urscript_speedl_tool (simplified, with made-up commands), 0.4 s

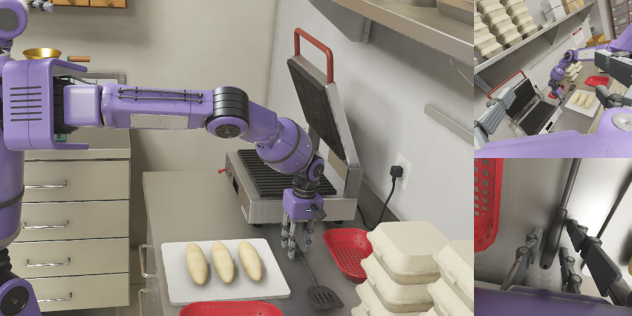R 236 858 1366, 0 100 1, -96 0 -27, 38. L -423 243 1574, 84 7 -53, -53 25 -81, 128. Camera 880, 3 40 91, 100 -8 0

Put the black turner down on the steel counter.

right: speedl(in_tool([-0.001, 0.000, -0.006, 0.00, 0.00, 0.00]), a=5)
right: rq_move(158)
left: speedl(in_tool([0.000, 0.000, 0.000, 0.00, 0.00, 0.00]), a=5)
left: rq_move(0)
